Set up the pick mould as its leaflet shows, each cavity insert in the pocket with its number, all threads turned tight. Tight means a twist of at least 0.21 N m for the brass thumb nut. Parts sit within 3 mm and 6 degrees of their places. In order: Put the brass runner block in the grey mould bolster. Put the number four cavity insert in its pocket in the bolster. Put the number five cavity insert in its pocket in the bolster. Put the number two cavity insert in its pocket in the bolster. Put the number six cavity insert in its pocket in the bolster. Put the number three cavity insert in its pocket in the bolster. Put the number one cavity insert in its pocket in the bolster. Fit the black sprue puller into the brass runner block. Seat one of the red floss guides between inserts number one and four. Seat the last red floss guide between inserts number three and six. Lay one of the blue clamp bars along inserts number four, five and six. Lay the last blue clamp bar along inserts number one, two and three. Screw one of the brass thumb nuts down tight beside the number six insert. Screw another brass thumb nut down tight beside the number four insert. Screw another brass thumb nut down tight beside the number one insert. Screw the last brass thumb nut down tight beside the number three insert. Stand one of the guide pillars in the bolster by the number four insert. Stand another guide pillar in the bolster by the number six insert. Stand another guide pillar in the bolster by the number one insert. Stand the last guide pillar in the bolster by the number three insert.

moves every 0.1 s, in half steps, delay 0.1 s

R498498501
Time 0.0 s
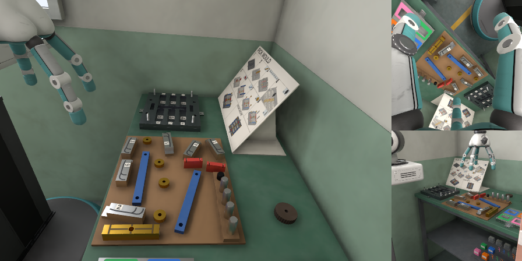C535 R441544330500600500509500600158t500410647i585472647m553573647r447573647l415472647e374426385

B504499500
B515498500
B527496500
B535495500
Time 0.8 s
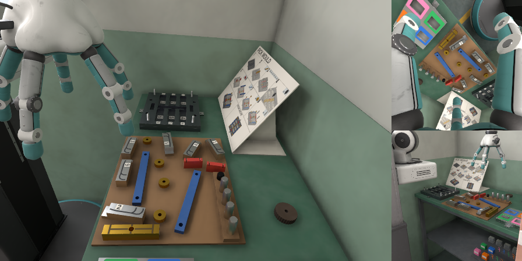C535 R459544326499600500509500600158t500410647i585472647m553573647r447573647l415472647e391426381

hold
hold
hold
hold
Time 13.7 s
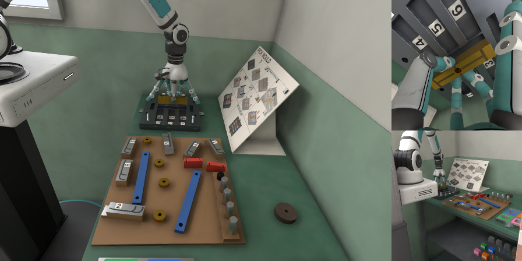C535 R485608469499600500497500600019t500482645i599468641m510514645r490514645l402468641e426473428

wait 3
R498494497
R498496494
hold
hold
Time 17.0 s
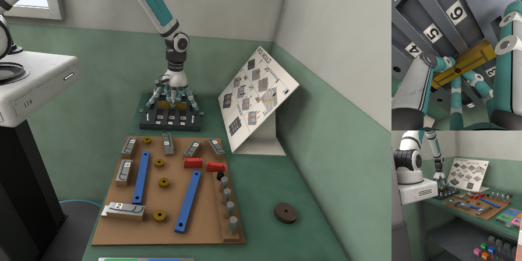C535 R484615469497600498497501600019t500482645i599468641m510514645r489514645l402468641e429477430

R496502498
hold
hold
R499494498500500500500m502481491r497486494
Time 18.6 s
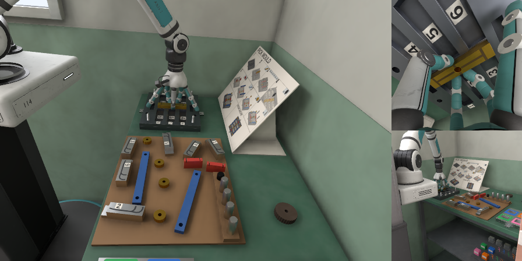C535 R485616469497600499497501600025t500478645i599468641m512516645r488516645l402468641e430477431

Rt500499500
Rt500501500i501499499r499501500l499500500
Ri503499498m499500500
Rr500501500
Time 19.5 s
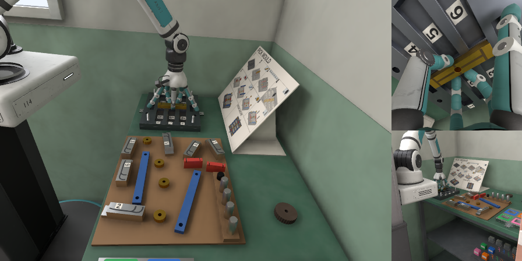C535 R485616469497600499497501600027t500478645i596469643m513517645r486517645l403468642e430477431

R501474480500490500500t500499501i506498496m501502501r500501501l493498495
R507458461502480499500t500498501i511496492r499502501l490497493
R516452435502468499500m502500500
R523456411500458497500i506498495l495498496
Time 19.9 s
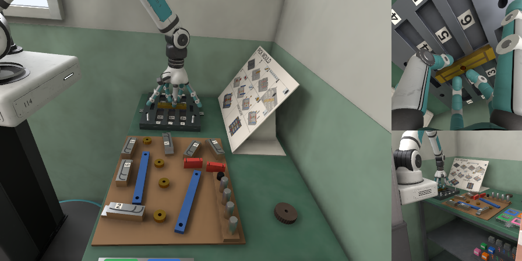C535 R486609464498600499486501599032t500477646i602467638m514521647r486520646l397466637e428474427

R529468399500452497500i505498496l495498496
R530482390502450499500t500499500i506498495m500501500r500501500l494498495
R531494388500450500500i506498495
R531498385500448500500i504499496r500501501l496499497
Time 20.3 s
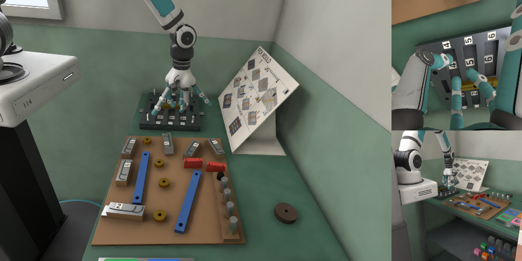C535 R493604441499600500452500588033t500476646i609464633m515519646r486519646l390464632e427468416

R531496385500448500500
R530496386500448500500
R530502393499450498500
R526510401499452498500i501500499l498500498
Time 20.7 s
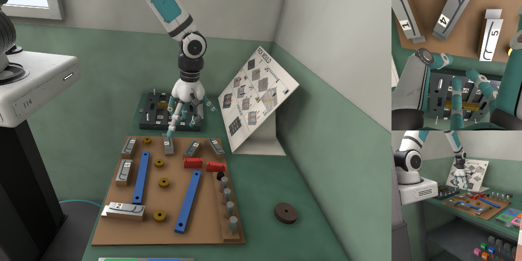C535 R500604417499600500422499563034t500475646i612464630m515520646r485520647l389464631e430468405

R520520420499460498500
R513526442500470500500l498499498
R509522467500480500500l497499497
R502514486
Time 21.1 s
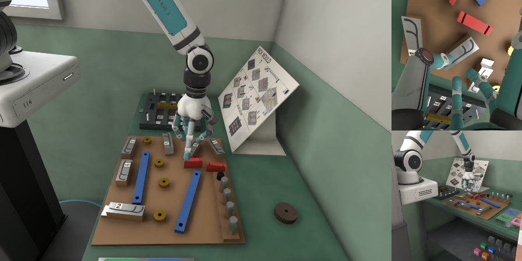C535 R504609401499600500408499540034t500475646i612464629m515520646r485520647l389464631e435471397

R498506497l499500499
R497502500l499499499
hold
Rl498499498
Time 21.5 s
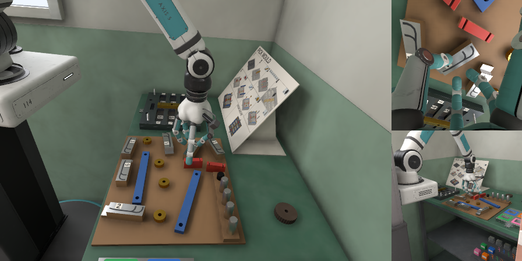C535 R505610401499600500407499538034t500475646i612464629m515520646r485520647l388464630e436472397

Rt500498500m501501500r499501500l499500499
R497500500499500498500t500496500m502503500r497503500
R498504501
R500512500
R500520500
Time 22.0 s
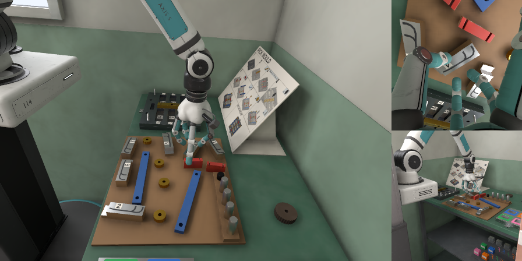C535 R505611401500600499407500538039t500472646i612464629m516522646r484522647l387463629e436473397

R499524498
R499522498
R499518498
R499510498
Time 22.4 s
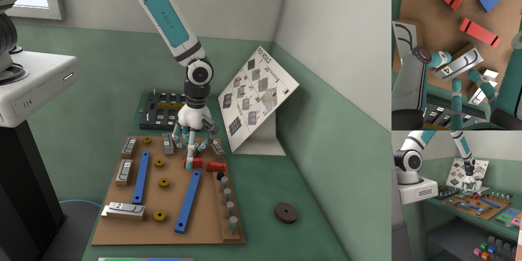C535 R505616401499600499407500538041t500471646i612464629m517523646r483523647l387463629e439476397

hold
R496500498
hold
hold
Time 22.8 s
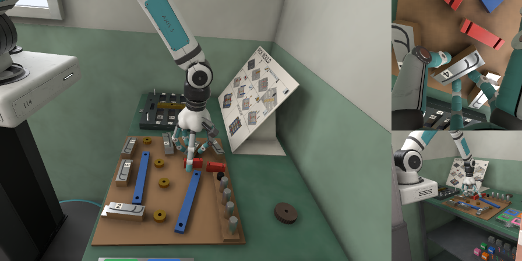C535 R505618401500600499407500538041t500471646i612464629m517523646r483523647l387463629e440476397

R499498498m500499500r501499500
Rt500503501m498497500r503496500
Rt500507501m495494500r505494500
Rt500510500m494492500r507492500
Rt500506500m497496500r504495500
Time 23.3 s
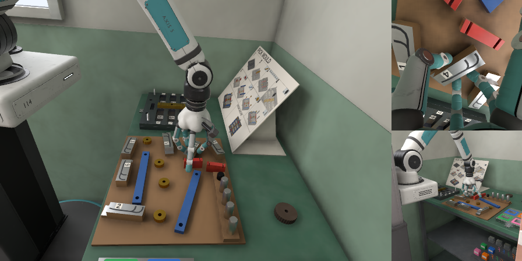C535 R505618401500600499407500538032t500476647i612464629m514519647r486520647l387463629e440476397

Rt500503499m499498499r502497499
Rt500512493i497501503m494492494r505491494l503501503
Rt500520487i495501504m490486490r510485489l506502505
Rt500522486i494502505m489484489r511483488l506502505
Rt500523486i494502505m490483489r511482488l506502505
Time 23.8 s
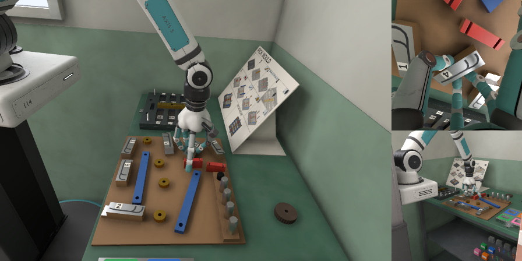C535 R505618401500600499407500538026t500479646i610464631m511518646r488518647l389464631e440477397

Ri494502505m491482489l506502505
Ri494502504l506502505
Ri494502504r509481488l506502504
Ri494502504l506502504
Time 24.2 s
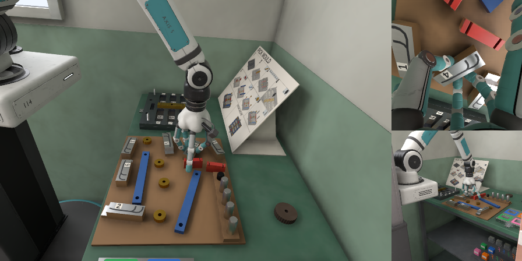C535 R505618401500600499407500538025t500480646i603467637m511517646r489518646l397466637e440477397

Ri493502504l505502503
Ri493502504m492482489l506502503
R500494500i493502504
Ri495502503r508481488l505502503
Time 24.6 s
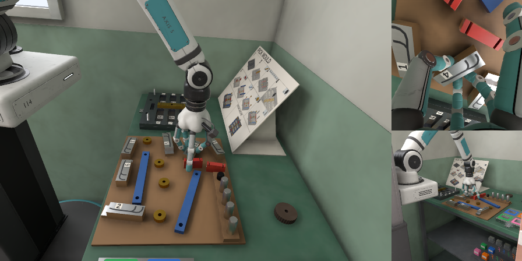C535 R505618401500600499407500538025t500479646i595469642m511517646r489517646l404469642e440477397

Ri495501502l505502502
hold
hold
R496486498
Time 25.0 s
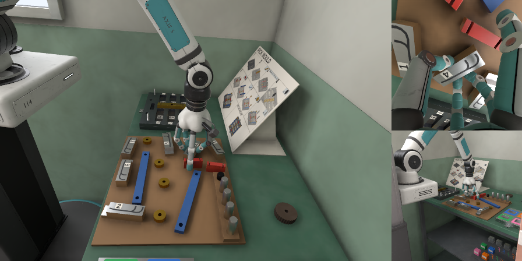C535 R505618401500600499407500538025t500479646i589471645m511517645r489517646l411471645e440477397

R496476498502504499500t500523486m493481490
R499460498502518499500
R499444498500536500500r507480489
R499440498500554500500
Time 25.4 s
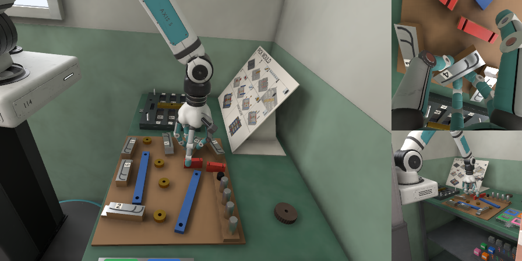C535 R505612401500600500411500547025t500479646i588471645m511517646r489517646l411471645e438474397

R497444500500568497500
R496460498502576499500
R499474498500580500500
R500486497500580500500m494481489r507480488
